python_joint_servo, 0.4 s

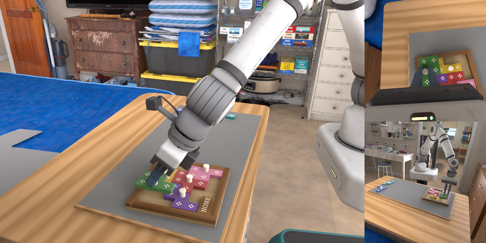R joints -38 36 98 133 -33 87, 614 319 83, 51 -11 -85, -21 -98 0, 14. Torso joints 391. Camera 475 838 462, 13 -90 -42, -99 -15 0
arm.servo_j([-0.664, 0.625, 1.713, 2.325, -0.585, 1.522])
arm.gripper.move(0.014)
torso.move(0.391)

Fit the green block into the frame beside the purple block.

arm.servo_j([-0.666, 0.663, 1.703, 2.299, -0.566, 1.574])
arm.gripper.move(0.000)
